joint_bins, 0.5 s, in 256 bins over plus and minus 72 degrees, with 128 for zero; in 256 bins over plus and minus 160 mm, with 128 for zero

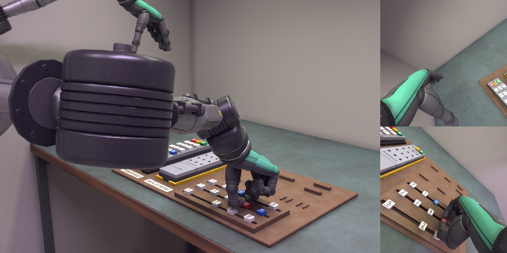R joints 118 80 -120 113 60 -47 47, 535 -344 20, 0 1 -100, 100 -2 0, 3, tips 18 33 107, 18 57 109, 7 44 69, -10 40 61, -21 39 55. L joints 116 24 -80 61 71 -80 37, 701 126 280, 0 0 -100, -100 0 0, 96, tips 15 12 123, 21 -106 124, 4 -106 125, -13 -107 122, -28 -104 102. Torso joints 180. Base. Camera -55 -800 378, 67 69 -26, 71 -70 -1

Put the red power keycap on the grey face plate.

131 123 134 127 135 120 127 0 128 128 128 128 128 128 128 129 125 128 129 127 128 129 126 128 128 128 128 128 128 128 255 128 128 128 128 128 128 128 128 128 128 128 128 128 128 128 128 128 128 128
